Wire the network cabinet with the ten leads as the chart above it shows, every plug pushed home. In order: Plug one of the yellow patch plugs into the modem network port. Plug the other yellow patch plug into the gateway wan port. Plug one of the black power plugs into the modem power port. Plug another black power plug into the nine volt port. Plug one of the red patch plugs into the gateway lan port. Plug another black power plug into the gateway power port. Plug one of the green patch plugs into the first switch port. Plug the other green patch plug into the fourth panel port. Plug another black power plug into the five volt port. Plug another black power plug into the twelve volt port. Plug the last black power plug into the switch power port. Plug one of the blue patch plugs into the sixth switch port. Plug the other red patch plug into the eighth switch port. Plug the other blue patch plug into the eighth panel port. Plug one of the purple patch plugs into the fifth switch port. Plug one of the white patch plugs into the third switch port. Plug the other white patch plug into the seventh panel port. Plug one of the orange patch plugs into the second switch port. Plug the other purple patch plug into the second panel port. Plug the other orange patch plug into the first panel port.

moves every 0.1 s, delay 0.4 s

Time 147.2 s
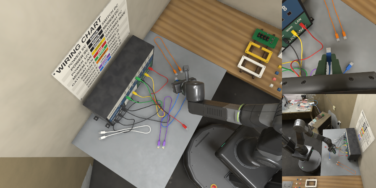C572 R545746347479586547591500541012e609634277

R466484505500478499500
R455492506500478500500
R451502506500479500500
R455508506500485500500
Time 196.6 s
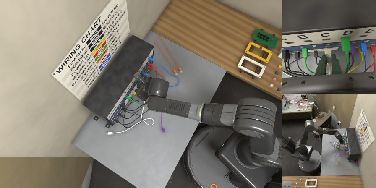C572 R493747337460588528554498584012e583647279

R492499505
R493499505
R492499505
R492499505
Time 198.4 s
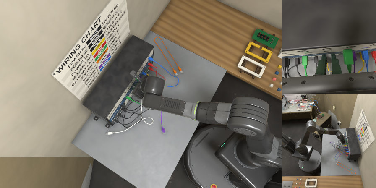C572 R489747339460587528554498584023e580649281

R507486496
R512475492
R518464488
R518460479500499500500
R513464466501497500500
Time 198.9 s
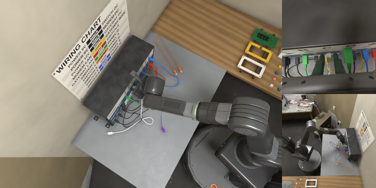C572 R490746339460587528554498584023e582648280

R503478455502493501484
R493494448503488503500
R486508447504483504500
R482517450505480504500
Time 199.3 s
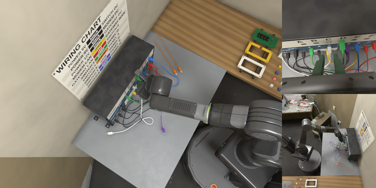C572 R496731331460587527553498585023e594639273

R479524456505478505500
R476531462504477506500
R474537468503478507500
R473541472503480506500
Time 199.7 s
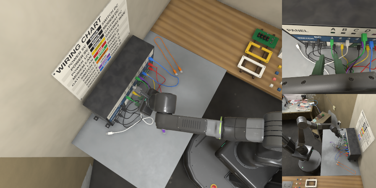C572 R492730309451584523535494594017e596637265

R474541477502483505500
R475538480501488504500
R476534484500493503500
R476531487
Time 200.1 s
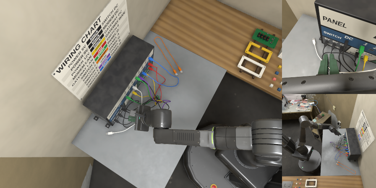C572 R481744294439578511504490599003e585643263

R478526492500499501521
R483519496500500500500
R490511498
R496504499
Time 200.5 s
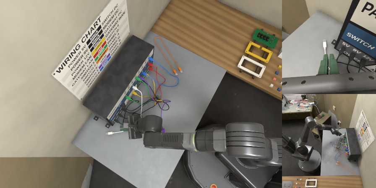C572 R470761286434575502489488599003e571654263

hold
hold
hold
hold
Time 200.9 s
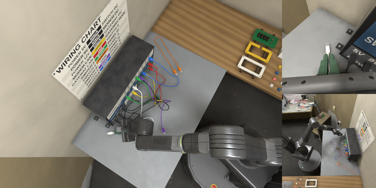C572 R463768284435576502489488599003e565659262

hold
R497503500500500499500
R492508499501501498500
R489512499501501497500
